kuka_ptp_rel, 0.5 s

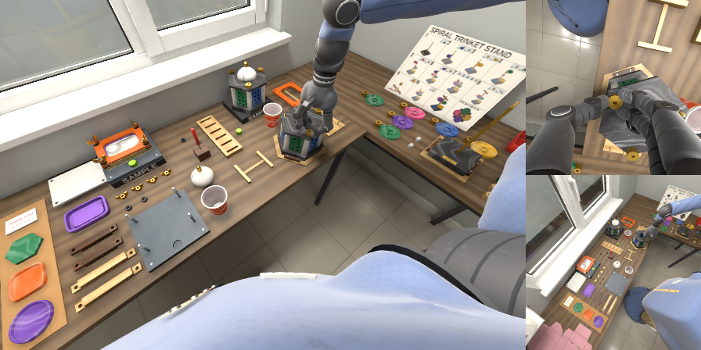R joints 118 51 -117 127 -76 11 127, 603 -281 157, -1 0 -100, 81 59 -1, 12, tips 0 -18 177, 15 17 178, -15 16 178. Torso joints 605. Base. Camera 125 -21 649, 55 -10 -83, -19 -98 0

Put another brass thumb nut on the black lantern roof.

PTP_REL {A1 -1.02, A2 0.18, A3 1.23, A4 0.02, A5 -0.60, A6 -0.22, A7 32.17}
GRIP(0.1)
SET_torso({t1 1.0})
